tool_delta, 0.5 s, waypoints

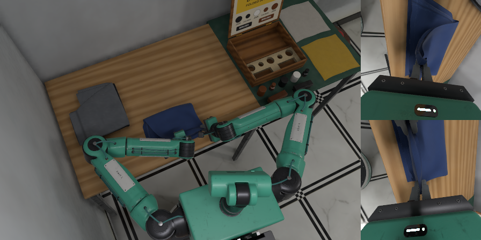R 153 1470 621, -39 82 42, -35 -56 75, 7. L 36 1470 566, -11 83 55, -35 -55 76, 7. Base. Camera 1559, 2 91 41, 100 -3 0

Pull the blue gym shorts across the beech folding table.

R495455524485500498501 L503455524484501502498 B500500500
